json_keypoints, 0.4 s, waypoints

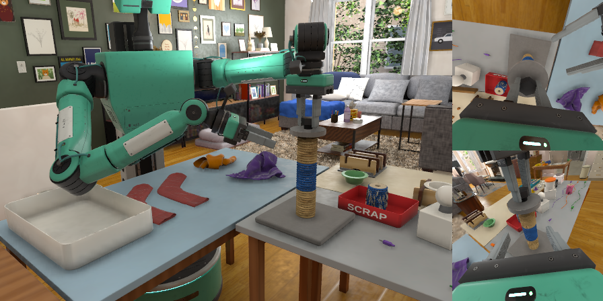R 662 132 883, 49 79 -38, 85 -53 0, 79. L 716 218 928, 0 1 -100, -96 -28 0, 30. Base. Camera 1381 -405 1098, -84 47 -26, 50 87 -3
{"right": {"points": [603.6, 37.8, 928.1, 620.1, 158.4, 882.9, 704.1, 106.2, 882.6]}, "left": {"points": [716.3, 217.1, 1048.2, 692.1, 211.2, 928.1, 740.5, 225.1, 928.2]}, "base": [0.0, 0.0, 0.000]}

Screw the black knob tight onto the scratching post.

{"right": {"points": [603.4, 37.7, 928.0, 620.0, 158.3, 882.9, 704.0, 106.1, 882.7]}, "left": {"points": [716.6, 217.6, 1048.0, 695.4, 215.6, 928.1, 735.8, 221.2, 927.8]}}
